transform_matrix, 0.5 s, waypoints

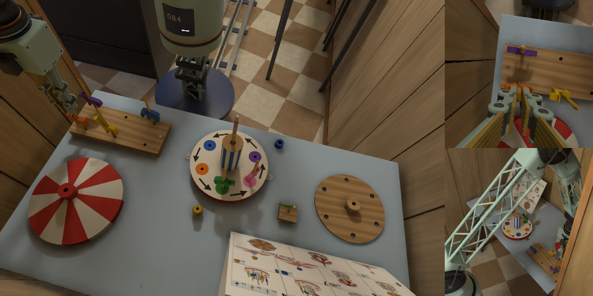R 667 -132 155, -1 0 -100, 0 100 0, 7. Camera 994 367 733, -48 -8 -88, -25 97 5
matrix: -1.000 -0.005 -0.005 0.667 -0.005 1.000 -0.001 -0.132 0.005 -0.001 -1.000 0.155; gripper: 0.007

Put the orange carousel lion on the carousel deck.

matrix: -0.972 -0.235 -0.004 0.675 -0.235 0.972 0.002 -0.122 0.004 0.003 -1.000 0.238; gripper: 0.000
